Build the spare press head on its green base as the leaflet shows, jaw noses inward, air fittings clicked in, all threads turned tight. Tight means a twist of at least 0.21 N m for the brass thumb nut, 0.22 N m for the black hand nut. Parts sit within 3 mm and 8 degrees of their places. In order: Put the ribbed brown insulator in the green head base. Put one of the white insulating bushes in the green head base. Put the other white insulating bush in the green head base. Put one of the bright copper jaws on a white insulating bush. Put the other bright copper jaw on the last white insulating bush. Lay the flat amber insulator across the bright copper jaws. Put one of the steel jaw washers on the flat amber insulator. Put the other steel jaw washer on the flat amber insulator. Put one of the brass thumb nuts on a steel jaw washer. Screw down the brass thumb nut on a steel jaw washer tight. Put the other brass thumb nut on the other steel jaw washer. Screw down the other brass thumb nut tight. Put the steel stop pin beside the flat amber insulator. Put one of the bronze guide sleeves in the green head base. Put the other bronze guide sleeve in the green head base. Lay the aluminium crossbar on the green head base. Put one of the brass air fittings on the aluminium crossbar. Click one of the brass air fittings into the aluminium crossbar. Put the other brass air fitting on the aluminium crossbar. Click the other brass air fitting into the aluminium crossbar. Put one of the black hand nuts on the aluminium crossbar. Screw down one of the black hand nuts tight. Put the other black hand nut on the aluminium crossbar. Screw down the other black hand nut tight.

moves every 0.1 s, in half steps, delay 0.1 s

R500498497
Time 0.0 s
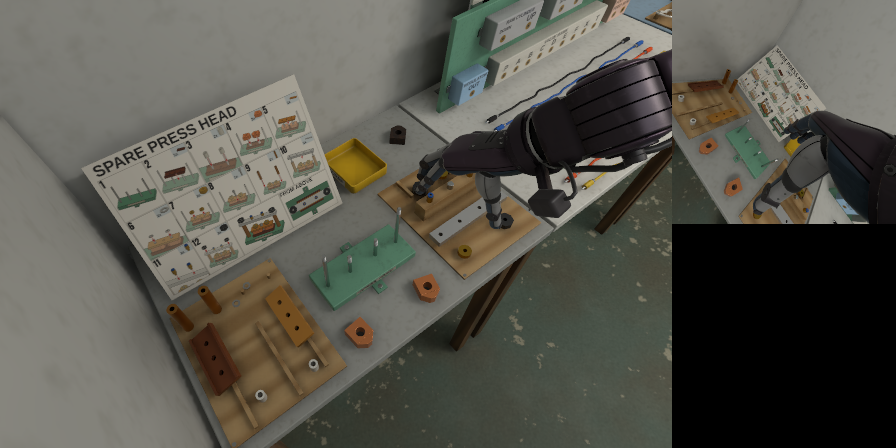C554 R530601327500600500420500561081t513490603i518589604m503590605r489590602l476588586e614555330

R500494497
R500480497e503482500
R500462497e503466500
R500454497e502458501
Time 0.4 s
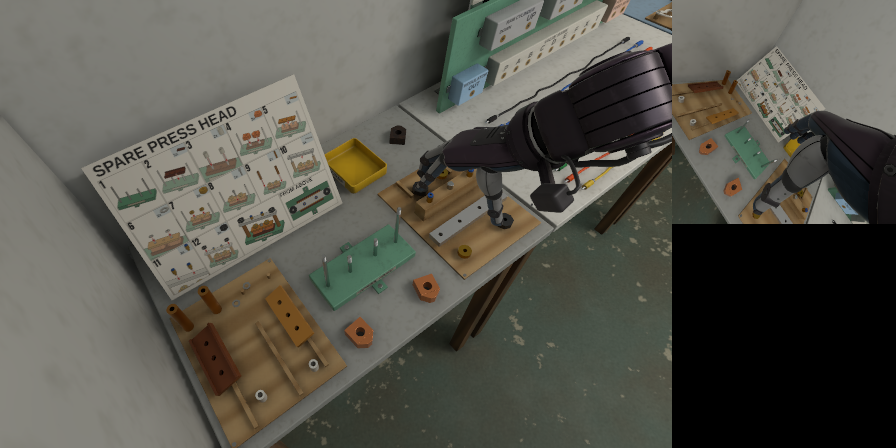C554 R530598327500600500420500561081t513490603i518589604m503590605r489590602l476588586e614553330

R501458496e502458501
R500470497e502466501
hold
hold
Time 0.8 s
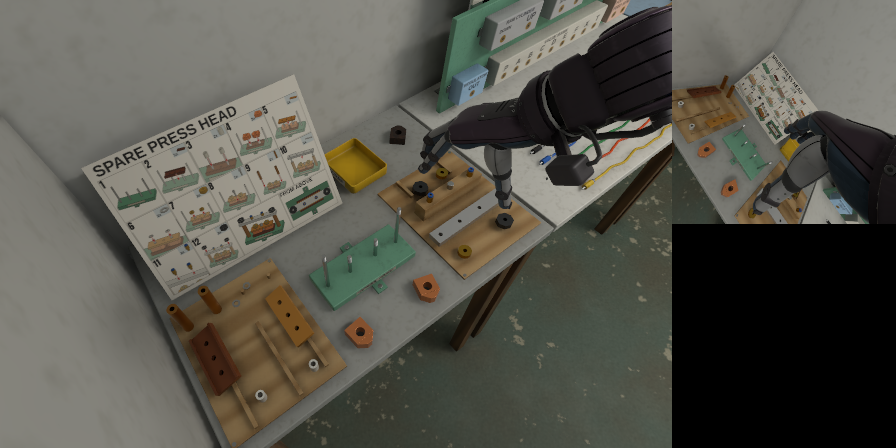C554 R530591327500600500420500561081t513490603i518589604m503590605r489590602l476588586e614545330

hold
hold
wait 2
R499502492496500502500
R497506479486502504500
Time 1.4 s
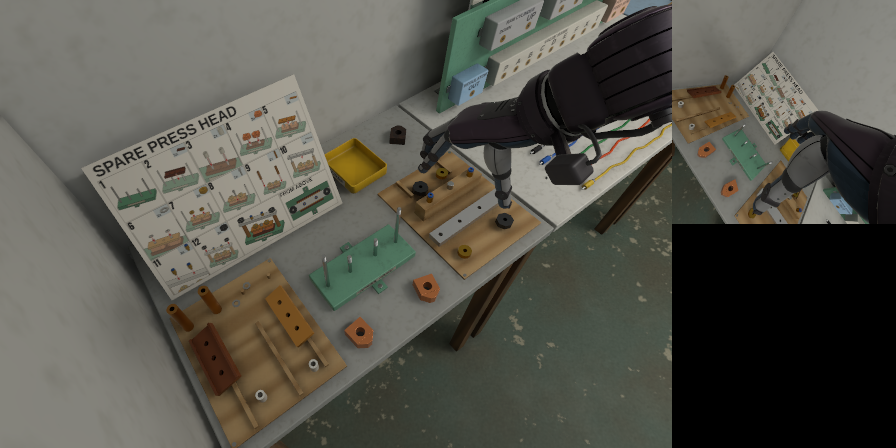C554 R530591327500600500420500561081t513490603i518589604m503590605r489590602l476588586e614545330

R495512465474504507500
R492516450461506507500
R488516436448508509500
R486512423436512512500
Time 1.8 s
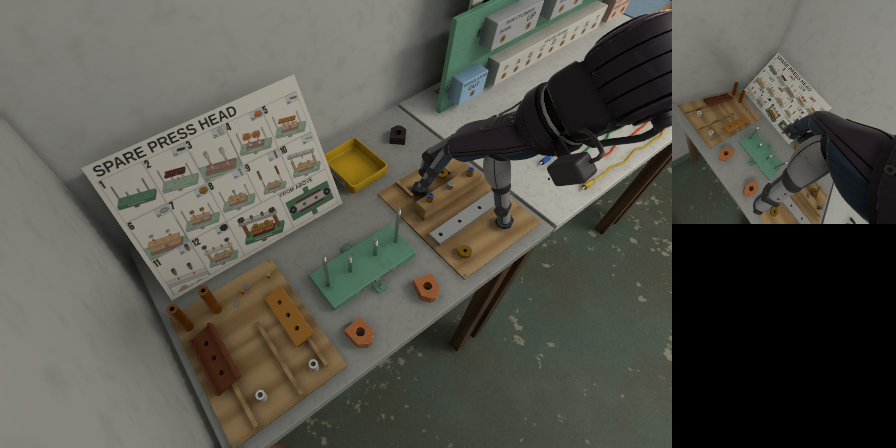C554 R529593320496598483422507562081t513490603i518589604m503590605r489590602l476588586e615547331

R485502415423518514500
R486488410410522514500
R485472412400528511500
R483454421390534507500
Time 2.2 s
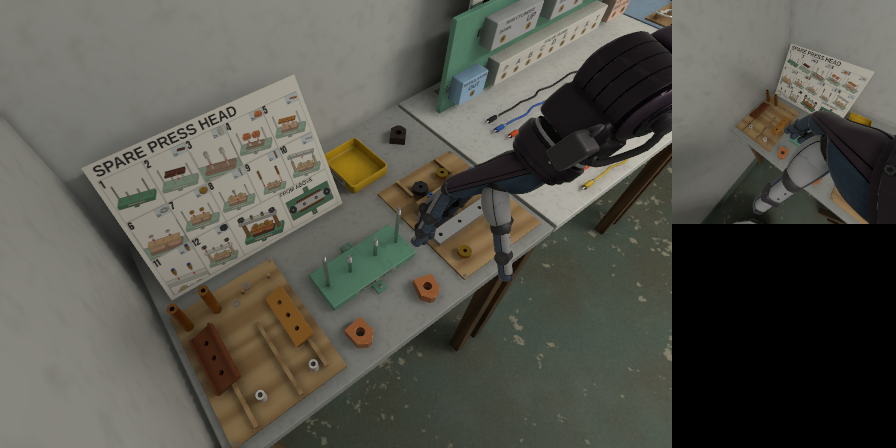C554 R525594302483576437427533560081t513490603i518589604m503590605r489590602l476588586e616554332

R480438439381542503500
R480424465372548498500
R478418498365552494500
R479422532357556488500
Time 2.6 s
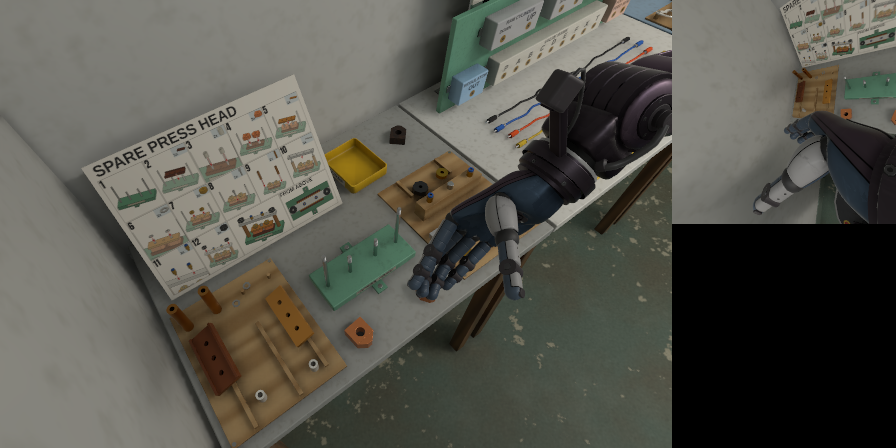C554 R520580289458509410440572535081t513490603i518589604m503590605r489590602l476588586e619563334

R481436567353558482500
R485460599350558477500
R493490621351560473500
R504522633349562469500
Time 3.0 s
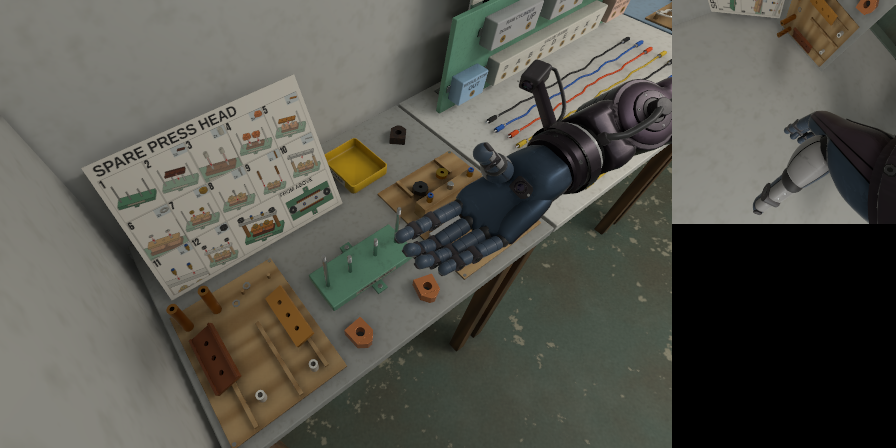C554 R515565303426444462451583473081t513490603i518589604m503590605r489590602l476588586e625573334

R518556632352562468500
R534586622356562467500e540536489
R548608602362560466500
R560624578367558463500
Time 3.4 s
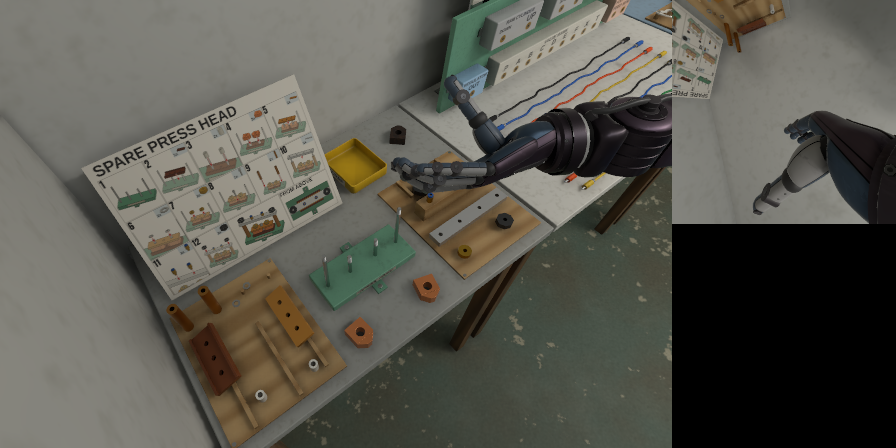C554 R518575333419470550441538428081t513490603i518589604m503590605r489590602l476588586e633579332

R569626549377556463500e536516488
R572618520387552464500e530516489
R572606495396548463500e526512490
R566586477407542465500e521502494
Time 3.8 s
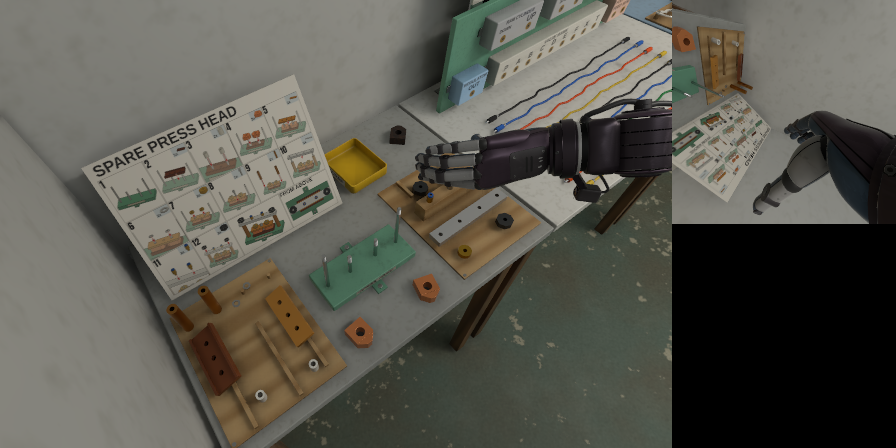C554 R533603345447546571418494443081t513490603i518589604m503590605r489590602l476588586e640583330

R561568464417536468500e515502494
R553552458428530471500e512504495
R545538455438524472500e508504496
R538528454446520474500e505508497
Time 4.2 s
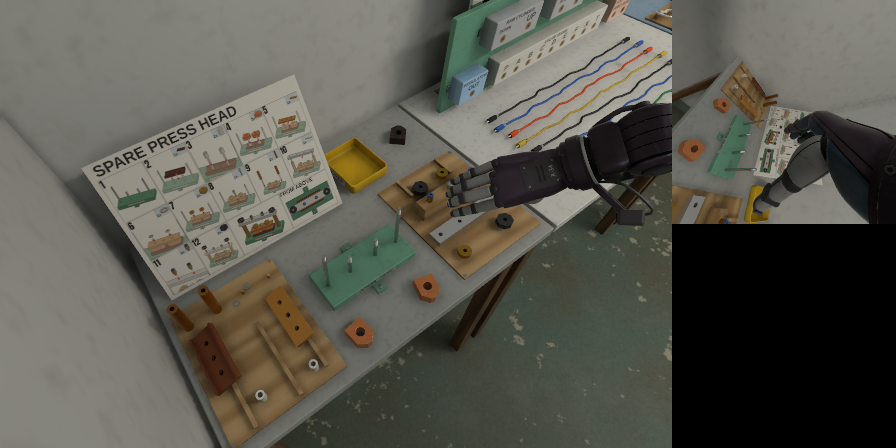C554 R547619338478590538404488473081t513490603i518589604m503590605r489590602l476588586e644584329

R533518457455516479500
R528512463464512483500
R520506473475508487500
R514504480482504490500
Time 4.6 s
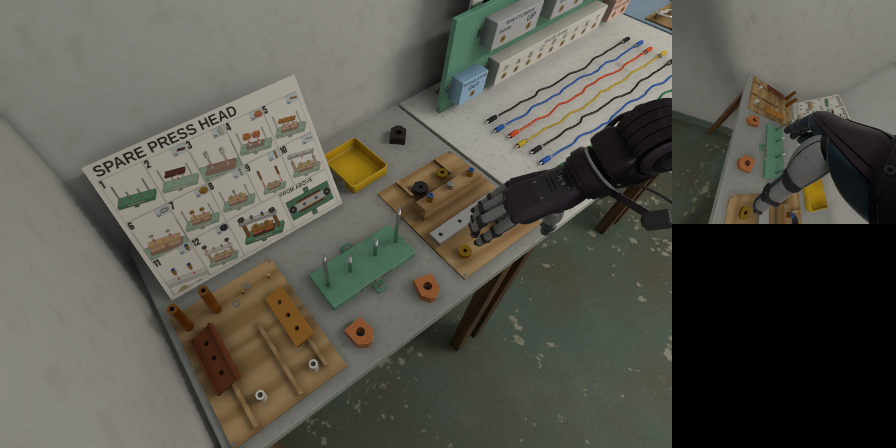C554 R554624329495600508401496488081t513490603i518589604m503590605r489590602l476588586e645584328

R506502489491502495500
R501500496
hold
hold
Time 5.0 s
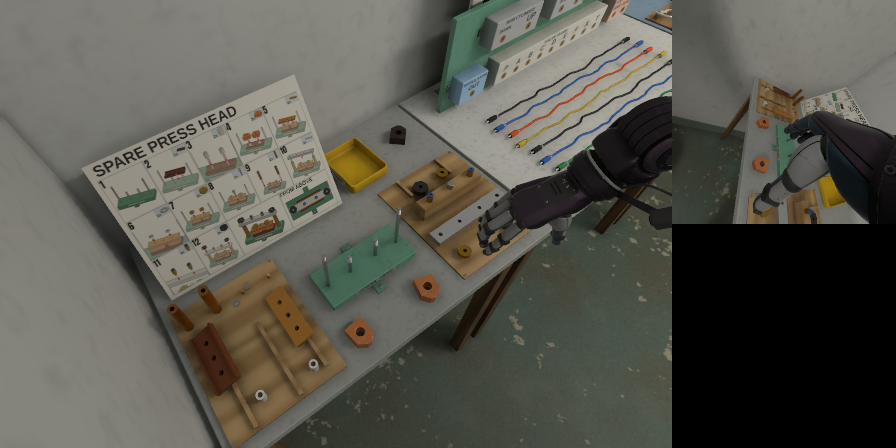C554 R556625326500600500401500490081t513490603i518589604m503590605r489590602l476588586e646584328

hold
hold
R498498496
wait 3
B503500502
B511501508
